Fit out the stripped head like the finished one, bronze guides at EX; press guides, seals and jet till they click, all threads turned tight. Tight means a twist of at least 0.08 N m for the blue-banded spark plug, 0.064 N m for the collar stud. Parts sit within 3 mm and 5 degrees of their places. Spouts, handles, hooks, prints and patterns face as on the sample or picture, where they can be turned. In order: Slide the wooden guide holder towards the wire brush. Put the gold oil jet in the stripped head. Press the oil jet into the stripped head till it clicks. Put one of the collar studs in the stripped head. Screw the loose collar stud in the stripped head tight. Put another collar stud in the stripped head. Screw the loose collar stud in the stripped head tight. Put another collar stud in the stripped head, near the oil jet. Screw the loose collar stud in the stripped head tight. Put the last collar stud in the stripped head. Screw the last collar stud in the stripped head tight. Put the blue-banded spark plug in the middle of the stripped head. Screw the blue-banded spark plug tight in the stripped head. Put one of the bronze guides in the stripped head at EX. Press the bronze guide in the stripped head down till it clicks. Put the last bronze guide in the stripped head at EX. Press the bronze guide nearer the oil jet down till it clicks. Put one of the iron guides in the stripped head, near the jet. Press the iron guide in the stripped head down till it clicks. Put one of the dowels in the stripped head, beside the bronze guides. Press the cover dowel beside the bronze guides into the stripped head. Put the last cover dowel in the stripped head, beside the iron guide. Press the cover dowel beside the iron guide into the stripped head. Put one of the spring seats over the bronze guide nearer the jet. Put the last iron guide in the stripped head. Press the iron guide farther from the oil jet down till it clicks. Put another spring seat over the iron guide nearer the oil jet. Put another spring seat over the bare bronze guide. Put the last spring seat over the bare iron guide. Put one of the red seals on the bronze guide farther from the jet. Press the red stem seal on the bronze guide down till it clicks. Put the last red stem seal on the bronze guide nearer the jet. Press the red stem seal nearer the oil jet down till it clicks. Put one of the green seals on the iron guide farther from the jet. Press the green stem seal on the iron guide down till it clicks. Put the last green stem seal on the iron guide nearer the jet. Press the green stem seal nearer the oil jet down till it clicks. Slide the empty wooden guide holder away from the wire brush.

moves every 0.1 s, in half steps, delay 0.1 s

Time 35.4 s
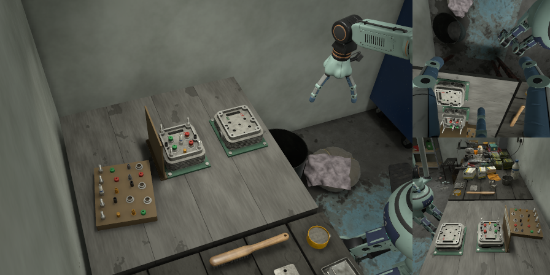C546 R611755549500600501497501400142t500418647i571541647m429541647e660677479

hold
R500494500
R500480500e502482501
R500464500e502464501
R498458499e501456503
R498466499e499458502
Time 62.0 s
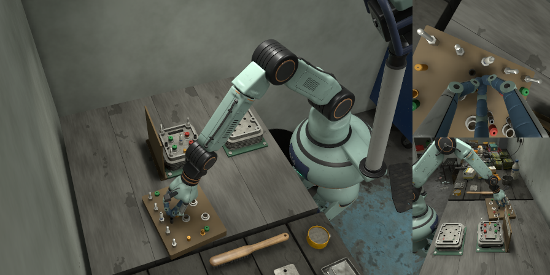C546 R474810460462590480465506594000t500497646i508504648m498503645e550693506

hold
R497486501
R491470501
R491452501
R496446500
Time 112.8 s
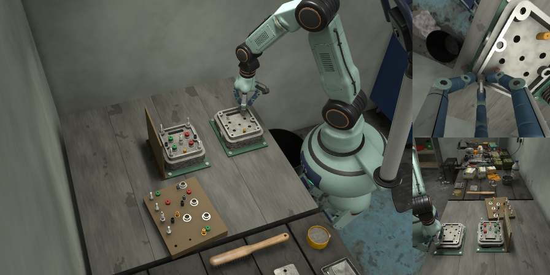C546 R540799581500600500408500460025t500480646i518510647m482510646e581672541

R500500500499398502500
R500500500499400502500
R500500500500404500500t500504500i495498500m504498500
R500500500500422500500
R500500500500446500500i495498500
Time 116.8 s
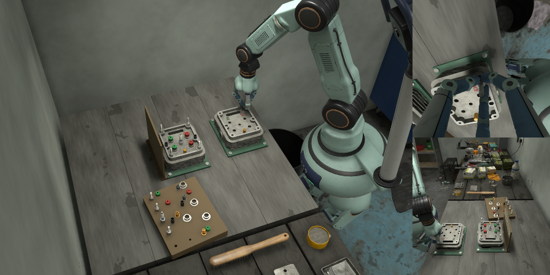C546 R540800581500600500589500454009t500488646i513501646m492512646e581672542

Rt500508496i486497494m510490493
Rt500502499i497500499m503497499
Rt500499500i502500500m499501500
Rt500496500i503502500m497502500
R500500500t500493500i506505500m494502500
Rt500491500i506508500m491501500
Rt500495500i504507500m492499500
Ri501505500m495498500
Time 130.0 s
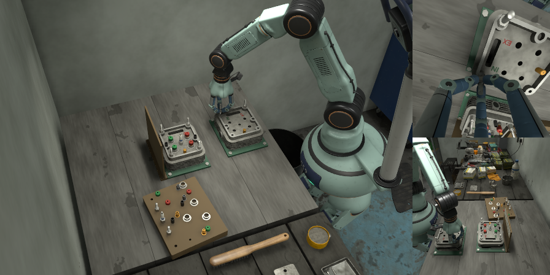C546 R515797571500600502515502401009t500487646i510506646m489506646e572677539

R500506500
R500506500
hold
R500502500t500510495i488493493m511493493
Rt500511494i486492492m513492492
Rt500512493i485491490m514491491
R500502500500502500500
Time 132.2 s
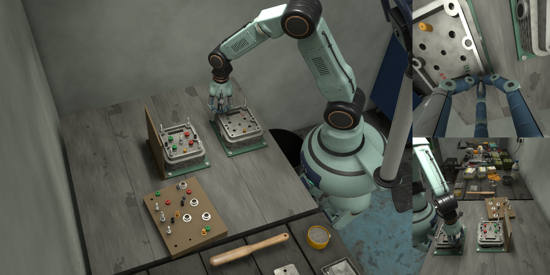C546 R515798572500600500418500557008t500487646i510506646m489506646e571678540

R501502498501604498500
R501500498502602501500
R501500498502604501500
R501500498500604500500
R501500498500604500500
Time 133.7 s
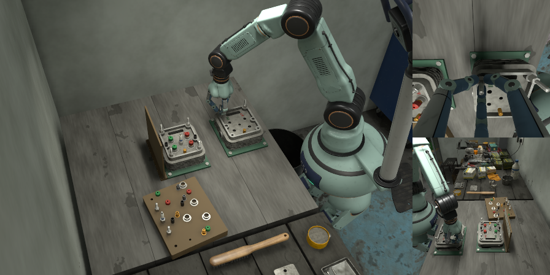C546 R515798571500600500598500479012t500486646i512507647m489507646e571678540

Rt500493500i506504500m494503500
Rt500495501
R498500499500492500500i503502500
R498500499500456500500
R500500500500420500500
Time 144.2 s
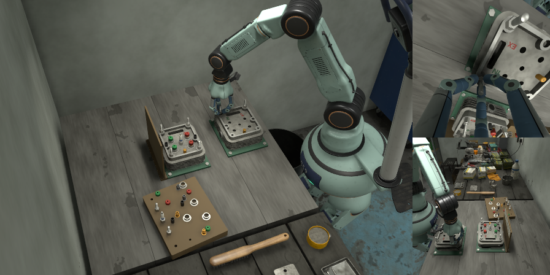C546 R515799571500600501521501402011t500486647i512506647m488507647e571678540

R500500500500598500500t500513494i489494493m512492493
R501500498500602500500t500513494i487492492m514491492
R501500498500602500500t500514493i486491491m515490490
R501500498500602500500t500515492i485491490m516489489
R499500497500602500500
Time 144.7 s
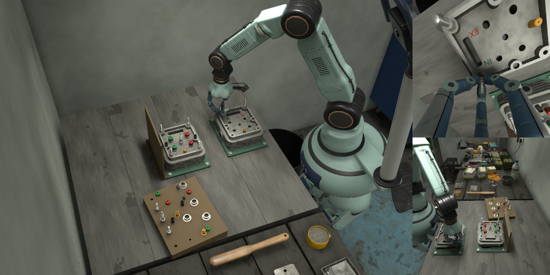C546 R515799572500600500434500424009t500488647i511506646m489507647e571678540

R498500499500602500500m516489490
R500500500500600500500
R500500500500602500500
R498500499500602500500
R498500499500600500500
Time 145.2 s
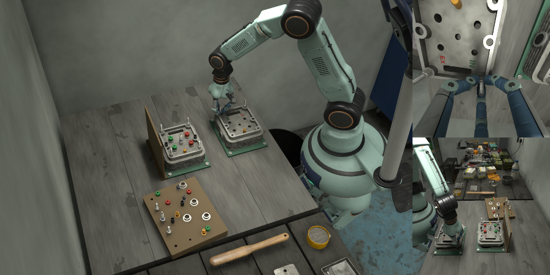C546 R515799571500600500401500512009t500488647i510507646m489507646e571678540

R500500500500600500500
R500500500500600500500
R500500500500602500500
R500500500500602500500i486490491
R500500500501602498500
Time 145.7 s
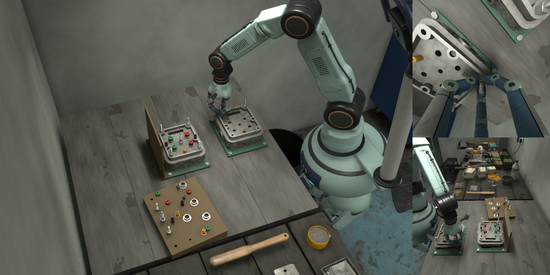C546 R515799571500600500453500588009t500488647i511507646m489507646e571678540

R500500500501602498500
R500500500500602500500
R500500500500602500500
R500500500500602500500
R500500500500600500500
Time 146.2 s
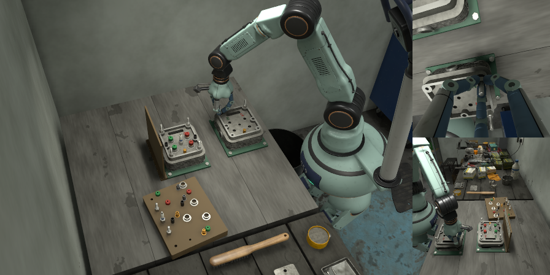C546 R515799571500600500546500589009t500488647i511507646m489507646e570678540

R502500501501600498500
R502500501501602498500
R501500498503602499500
R501500498503596499500t500510495i490493494m511492493
R501500498500578500500t500503499i497498499m503497499
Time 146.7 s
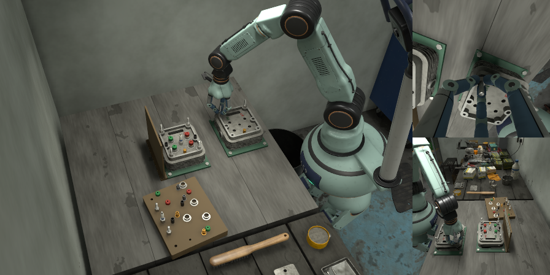C546 R515799571500600500599500513009t500488647i511506646m489507646e570678540

R500500500500558500500t500499500i501501500m499501500
R500500500500530500500t500497500i502502500m497502500
R501500498500510500500t500494499i504503499m495502499
Rt500492499i507504500m493503500
R500500500m495502500
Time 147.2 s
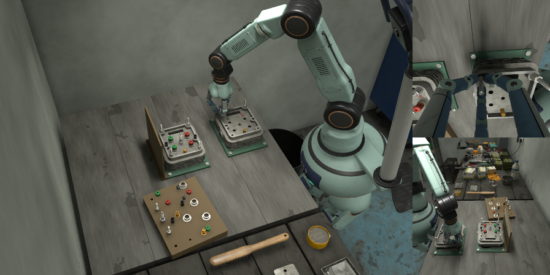C546 R515799571500600500597500477017t500483647i514508646m486509646e571678540

Rt500497500i502501501
R500500500500490500500
R500500500500452500500t500501500
R500500500500416500500
R500500500500402500500
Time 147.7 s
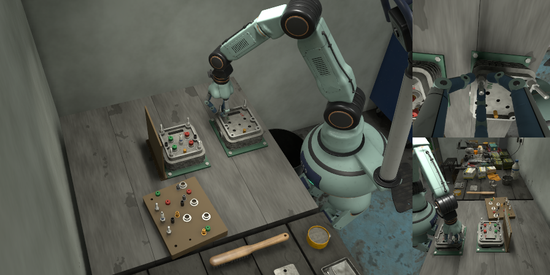C546 R515799571500600500600500501025t500479647i518510647m482510647e571678540

R500500500500398500500
R500500500500398500500
R500500500497400501500
R500500500497400501500
R499500502500398500500
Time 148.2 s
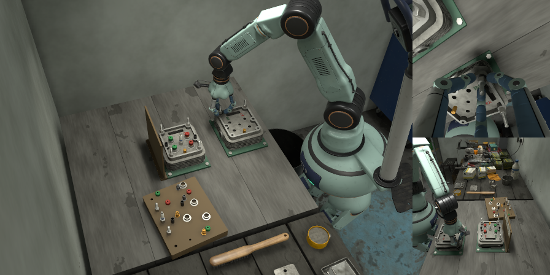C546 R515799571500600500556500583025t500480647i518510647m482510647e571678540

R500500500500400500500
R500500500500398500500
R500500500499398502500
R500500500497398501500
R500500500500398500500
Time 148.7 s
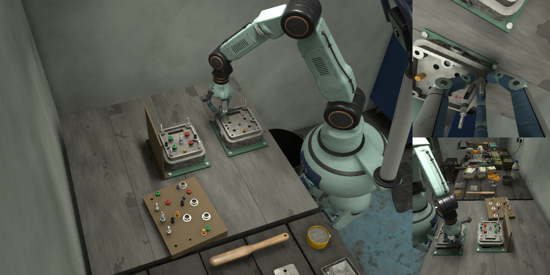C546 R515799571500600500463500593025t500480647i518510647m482510647e571678540

R500500500500400500500
R500500500500398500500
R500500500500398500500
R500500500500400500500
R500500500498398499500
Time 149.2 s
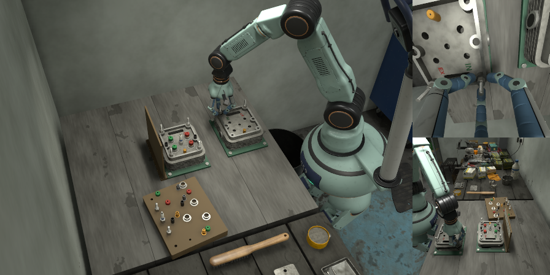C546 R515799571500600500403500523025t500480647i518510647m482510647e571678540

R500500500498398499500
R500500500499400502500
R500500500499398502500
R500500500500398500500
R500500500500398500500
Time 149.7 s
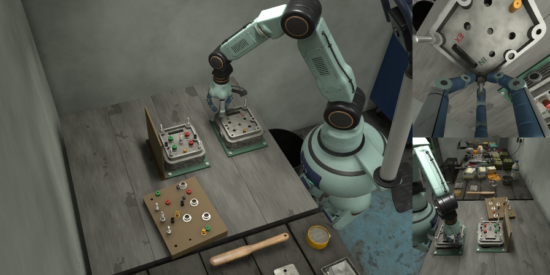C546 R515799571500600500426500433025t500480647i518510647m482510647e571678540

R500500500500400500500
R500500500500398500500
R500500500499404502500t500505500i495497500m504498500
R500500500499420502500
R500500500500442500500t500505500i495497500m504498500
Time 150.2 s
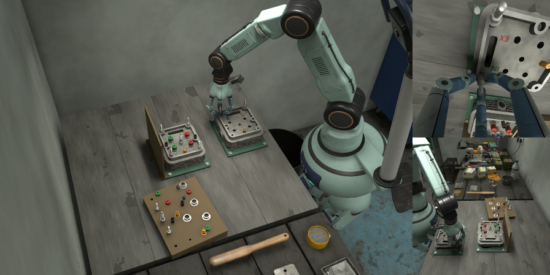C546 R515799571500600500510500400021t500482647i516509647m483510647e571678540

R500500500500470500500t500505500i495497499m504497500
Rt500505500i495497500m504497500
R500500500500500500500t500500499i499499500m504497500
Rt500499499m505497500
R500500500500510500500t500506498i493496496m505497497
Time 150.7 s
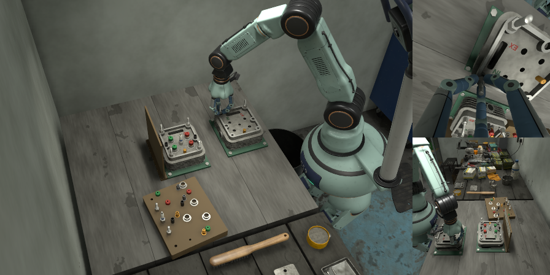C546 R515799571500600500529500404012t500485647i512507648m488507647e571678540

R500500500500548500500t500512495i487493492m510494493
R500500500501584498500i486492492m511494493
R500500500501598498500t500511495i486492492m512493493
R500500500500600500500t500512495i485491491m513492492
R500500500500600500500t500513494i484490490m515491491
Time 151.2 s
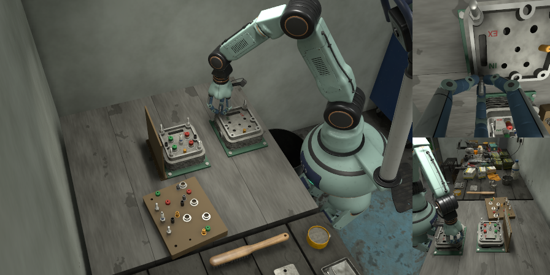C546 R515799571500600500467500406009t500487646i511506647m489506646e570678540

R500500500500602500500t500513493i483489489m516491490
R500500500500602500500
R500500500501602498500
R500500500501602498500
R500500500500600500500
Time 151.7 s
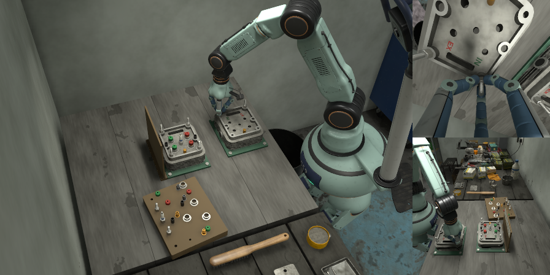C546 R515799571500600500404500473009t500488646i510507647m489506646e570678540

R500500500500602500500
R500500500500600500500
R500500500501600498500
R500500500501602498500
R500500500500602500500
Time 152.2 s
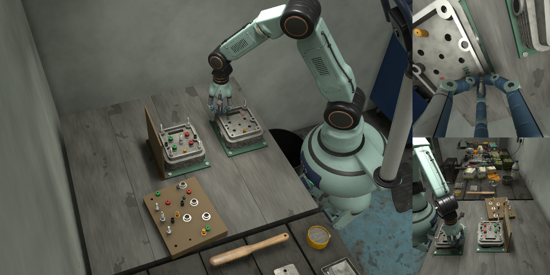C546 R515799571501600500423501564009t500488646i510507647m489506646e570678541

R500500500502602501500
R500500500503602499500
R500500500500602500500
R500500500500600500500
R500500500500600500500t500512494i484488490
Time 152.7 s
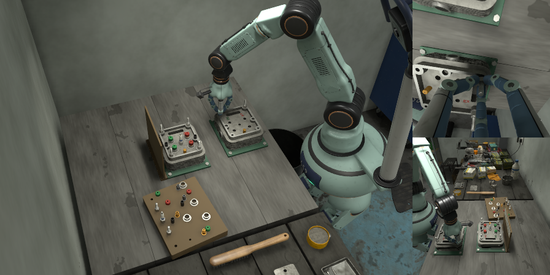C546 R515799572500600500509500600009t500488646i510507647m489506646e570678540

R501500498500602500500
R501500498501602498500
R500500500501602498500
R500500500500602500500
R501500498500600500500
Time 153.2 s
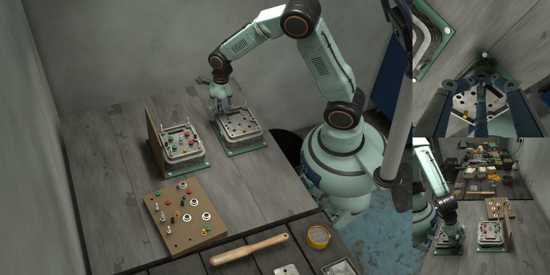C546 R515799572500600500587500549009t500488646i511506647m489506646e570678541

R501500498501596498500t500509496i488492493m511493493
R501500498501580498500t500503499i496498498m503498498
R500500500500558500500t500499500i501501500m499501500
R500500500500530500500t500497500i503502500m497502500
Rt500495500i505503500m495502500
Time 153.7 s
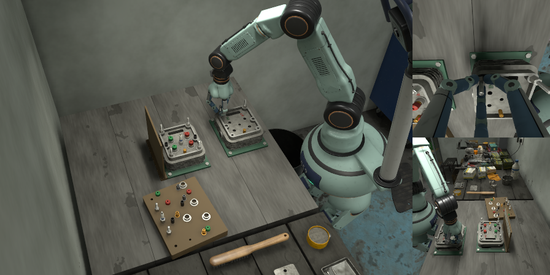C546 R515799572500600500598500479012t500486647i512507647m488507647e570678540

Rt500493499i507504499m494503499
R500500500500500500500i505503499m496502500
Rt500497500i502501500
R500500500500490500500
R500500500500452500500
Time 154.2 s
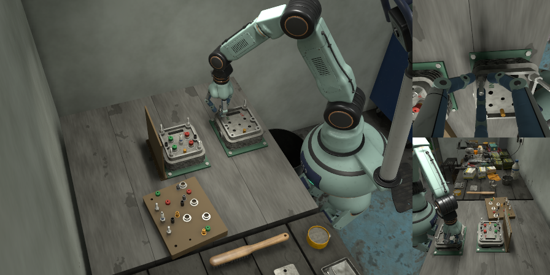C546 R515799571500600500598500478025t500479646i518511646m483510646e570678540

R500500500500416500500
R500500500499402502500
R500500500499400502500
R500500500500398500500
R500500500500400500500
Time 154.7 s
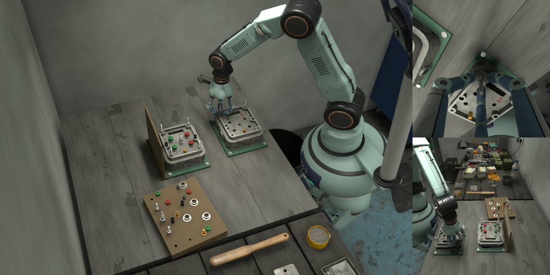C546 R515799571500600500583500556025t500479647i518510647m483510646e570678540

R500500500500400500500
R500500500499400502500
R500500500497398501500
R500500500500398500500
R500500500500398500500
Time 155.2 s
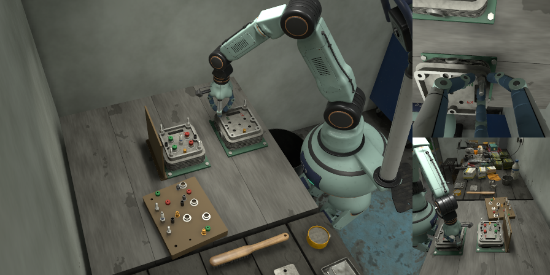C546 R515799571500600500502500600025t500479647i518510647m483510646e570678540

R500500500500398500500
R500500500500398500500
R500500500498398499500
R500500500498400499500
R500500500499398502500
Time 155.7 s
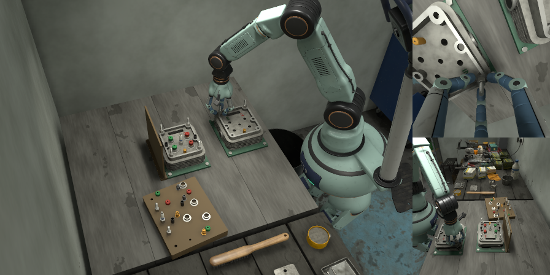C546 R515799571500600500418500558025t500479647i518510647m483510646e570678540

R500500500499400502500
R500500500500400500500
R500500500500398500500
R500500500500398500500
R500500500500400500500
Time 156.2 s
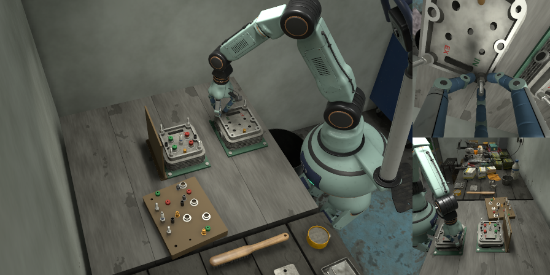C546 R515799571500600500406500466025t500479647i518510647m483510646e570678540

R500500500500400500500
R500500500500398500500
R500500500499398502500
R500500500497398501500
R500500500500402500500t500505500i495497500m504498500
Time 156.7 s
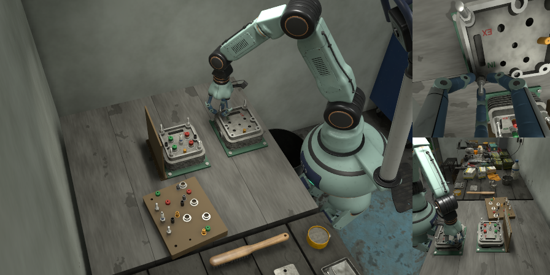C546 R515799571500600500474500403025t500479647i518510647m483510646e570678540

R500500500500420500500
R500500500500442500500t500505500i495497500m504498500
R500500500500470500500t500505500i495497500m504498500
R500500500500490500500t500505500i495497500m504498500
Rt500503500i495497499m504498500
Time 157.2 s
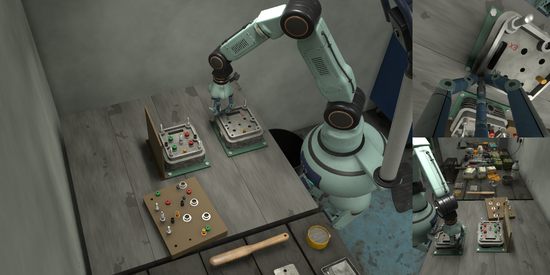C546 R515799571500600500529500404013t500485647i512507647m487508647e570678540

Ri497498498m501499499
R500500500500512500500t500508496i490494494m508495495
R500502500500550500500t500514493i483490489m516491490
R500500500500588500500t500517490i478488485m520488487
R500500500500602500500i479488486
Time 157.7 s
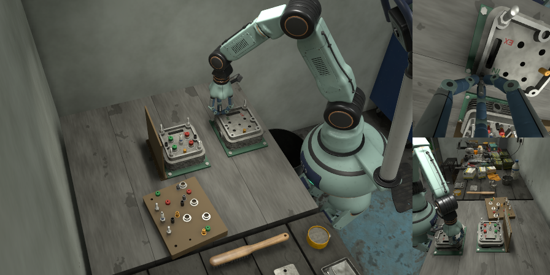C546 R515799572500600500504500400009t500487647i510506647m489507646e570678540

R498500499501606498500
R498498499501606498500
R500500500500606500500
R500500500502606501500
R500498500501606498500
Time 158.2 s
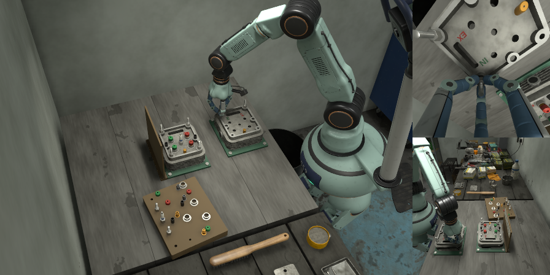C546 R515800571500600500418500443008t500488646i510506647m489506646e570678540

R500498500500606500500
R500500500500606500500
R500500500501604498500
R500498500501606498500
R502500501500608500500
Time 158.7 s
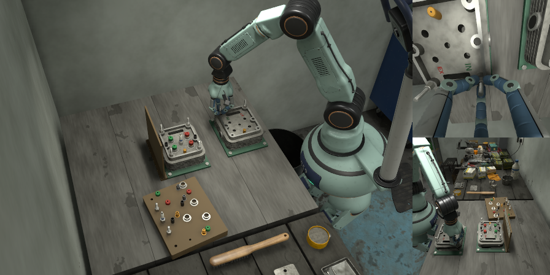C546 R515800571500600500408500539008t500488646i510506647m489506646e570678540

R502500501500606500500i481487486m519490487
R500498500501606498500
R501500498501604498500
R503500499500606500500
R503498499500606500500
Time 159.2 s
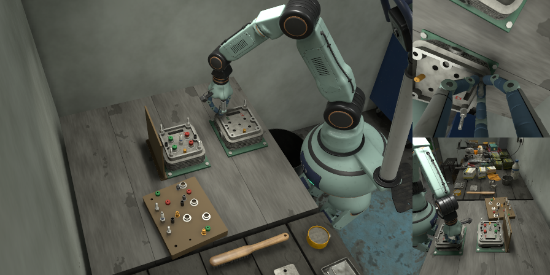C546 R515800572500600500484500599008t500488646i510506647m489507646e570678541

R501498498501604498500
R501500498501606498500
R501500498500606500500
R501498498500606500500
R501498498501606498500
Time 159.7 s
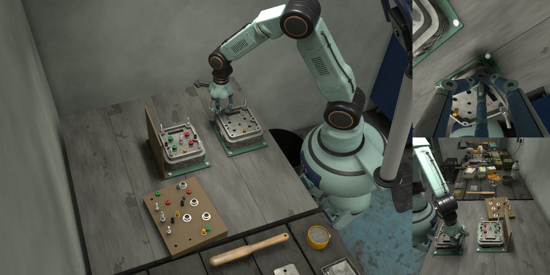C546 R515800572500600500575500567009t500488646i511505647m490507646e570678541

R500500500501606498500t500515492i479489486m517488488
R500500500502606501500i477490486m515486489
R500500500502596501500
R500500500500556500500i475494485m513483489
R501498498498520499500i475496487m512481489
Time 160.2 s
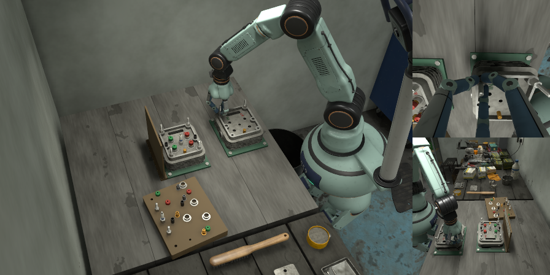C546 R515800572499600500598501481009t500488646i512500646m493511645e570678540

Ri475498487m512480489
hold
Rt500511494i482498491m509485492
Rt500503499i494500498m503495498
Rt500499500i501501500m499501500
Rt500497500i503502500m497502500
Rt500495500i505504500m495502500
Rt500492499i506508499m490501500
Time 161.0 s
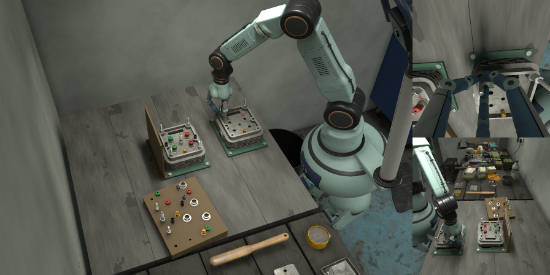C546 R515800571500600500597500476015t500485647i516501647m491512646e570678541

Rt500494500i505509500m492499501
Rt500497500i502506500
Ri500503501m497498501
Ri499501500
hold
hold
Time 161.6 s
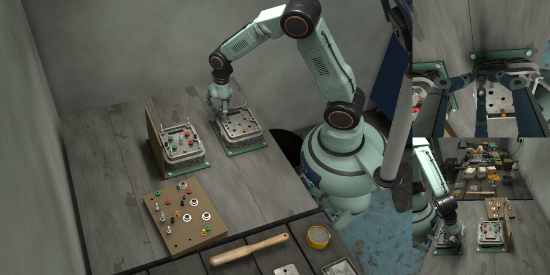C546 R515800571500600500597500477027t500478647i519510647m482511647e570678541

R500478500i499500500
R498456499500496500500
R497448497500484500500
R497450492500470500500
R490458481500462500500
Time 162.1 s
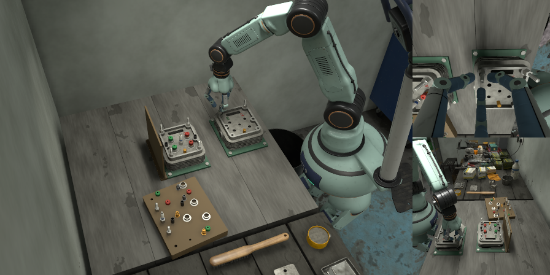C546 R515790571500600500599500485027t500478647i519510647m482511647e574675539

R483466467500462500500
R478476459500464500500
R477482456500462500500
R477486456500462500500
R477488456500462500500
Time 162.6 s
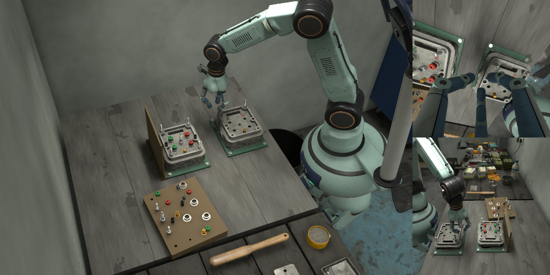C546 R510783561500600500598500521027t500478647i518510647m482511647e577673534

R476490454498464499500
R476492454498464499500
R476492454500462500500
R476492454499464502500
R477492454497464501500
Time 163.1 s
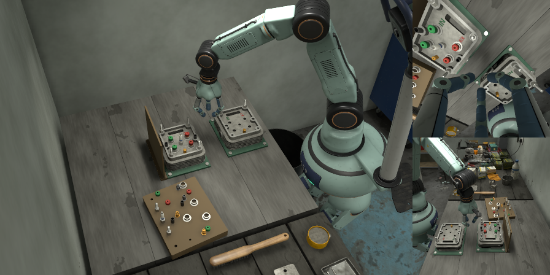C546 R503780548500600501584500554027t500478647i518510647m482511647e576674531

R477492454498462499500
R476492454500462500500
R476492454500464500500
R476492454500464500500
R475492455499464502500
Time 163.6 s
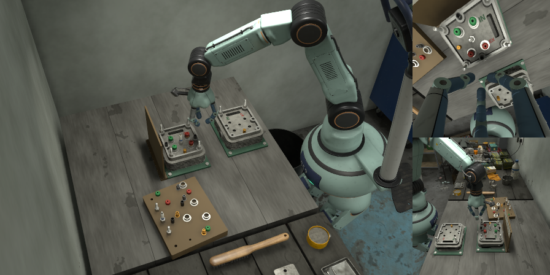C546 R496778535500600500560499580027t500478647i518510647m482511647e573676528

R476492454497462501500
R477492454498462499500
R476492454500462500500
R476492454499462502500
R476492454497464501500
